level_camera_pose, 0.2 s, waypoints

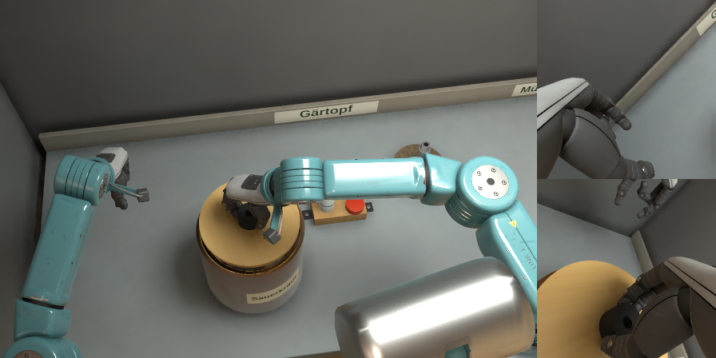R -58 1020 576, 0 100 0, -82 0 58, 35, tips 16 21 124, 21 71 125, 4 72 125. L -290 1001 627, 0 100 0, 5 0 -100, 30, tips 16 -16 124, 16 -77 126, 6 -44 74. Base. Camera 1267, -2 84 54, 100 2 0
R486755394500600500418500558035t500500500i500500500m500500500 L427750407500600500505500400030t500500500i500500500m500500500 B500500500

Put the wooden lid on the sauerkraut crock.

R486759394500600500419500558021t503527492i499482495m500490497 L427750407500600500504500400030
